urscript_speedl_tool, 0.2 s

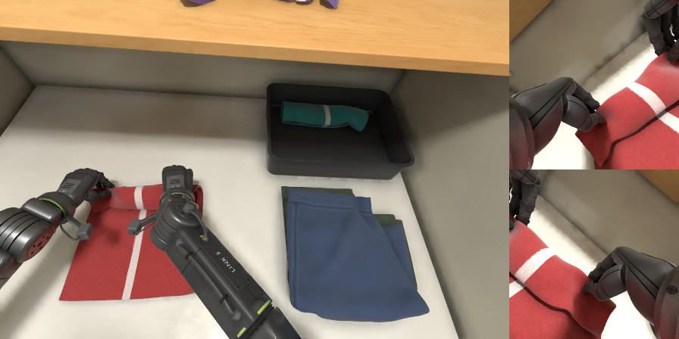R -161 539 277, -16 93 34, -17 -36 92, 0, tips 14 27 104, 17 39 104, 3 39 106, -11 39 102, -23 40 92. L -315 539 263, 12 93 35, -6 36 -93, 2, tips 12 -27 104, 18 -42 105, 3 -42 107, -11 -39 103, -23 -40 92. Base. Camera 590, 6 85 52, 100 -7 0

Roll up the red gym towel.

speedl(in_tool([0.008, -0.010, -0.041, -0.66, -0.01, -0.01]), a=5) # right
rq_move(254) # right
set_thumb([0.000, 0.000, 0.000]) # right
set_index([0.000, 0.000, 0.000]) # right
set_middle([0.000, 0.000, 0.000]) # right
set_ring([0.000, 0.000, 0.000]) # right
set_little([0.000, 0.000, 0.000]) # right
speedl(in_tool([0.005, 0.009, -0.038, 0.62, -0.03, 0.02]), a=5) # left
rq_move(255) # left
set_thumb([0.000, 0.000, 0.000]) # left
set_index([0.000, 0.000, 0.000]) # left
set_middle([0.000, 0.000, 0.000]) # left
set_ring([0.000, 0.000, 0.000]) # left
set_little([0.000, 0.000, 0.000]) # left
set_base([0.000, 0.000, 0.00])
